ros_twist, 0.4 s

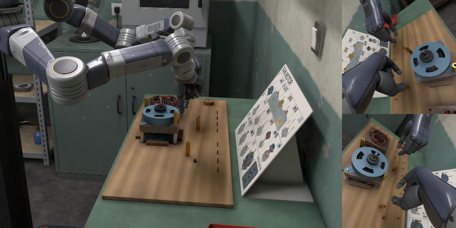R 580 -101 171, 1 0 -100, 22 97 0, 11, tips 15 28 125, 15 65 126, 7 43 74, -10 40 66, -22 39 59. L 565 67 169, 1 0 -100, -30 95 0, 11, tips 15 -28 125, 15 -65 125, 6 -44 74, -10 -40 66, -22 -39 60. Base. Camera 658 -1272 643, -9 92 -39, 99 11 2

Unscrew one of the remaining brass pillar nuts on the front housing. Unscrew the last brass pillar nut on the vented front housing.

right_twist: {linear: {x: -0.048, y: 0.079, z: 0.004}, angular: {x: 0.00, y: 0.01, z: -1.18}}
right_gripper: {position: 0.011}
right_thumb: {thumb_x: 0.000, thumb_y: 0.000, thumb_z: 0.000}
right_index: {index_x: 0.000, index_y: 0.000, index_z: 0.000}
right_middle: {middle_x: 0.000, middle_y: 0.000, middle_z: 0.000}
right_ring: {ring_x: 0.000, ring_y: 0.000, ring_z: 0.000}
right_little: {little_x: 0.000, little_y: 0.000, little_z: 0.000}
left_twist: {linear: {x: -0.206, y: -0.018, z: 0.009}, angular: {x: 0.01, y: -0.01, z: -0.47}}
left_gripper: {position: 0.011}
left_thumb: {thumb_x: 0.000, thumb_y: 0.000, thumb_z: 0.000}
left_index: {index_x: 0.000, index_y: 0.000, index_z: 0.000}
left_middle: {middle_x: 0.000, middle_y: 0.000, middle_z: 0.000}
left_ring: {ring_x: 0.000, ring_y: 0.000, ring_z: 0.000}
left_little: {little_x: 0.000, little_y: 0.000, little_z: 0.000}
cmd_vel: {linear: {x: 0.000, y: 0.000}, angular: {z: 0.000}}
